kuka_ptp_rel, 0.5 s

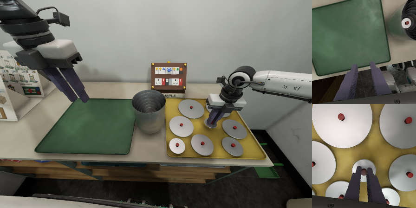R joints 100 46 -111 97 -85 75 -131, 482 -246 57, 0 0 -100, 0 -100 0, 14. L joints 130 62 -105 112 115 -101 51, 380 290 268, 0 0 -100, 0 -100 0, 32. Torso joints 353. Base. Head 6 46. Camera 150 8 503, 69 7 -72, 10 -100 0

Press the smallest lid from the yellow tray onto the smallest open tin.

R: PTP_REL {A1 5.41, A2 -10.51, A3 4.76, A4 -1.87, A5 6.61, A6 6.28, A7 8.00}
R: GRIP(0.2)
L: PTP_REL {A1 -0.28, A2 0.18, A3 -0.18, A4 0.42, A5 -0.32, A6 0.41, A7 0.11}
SET_torso({t1 3.6})
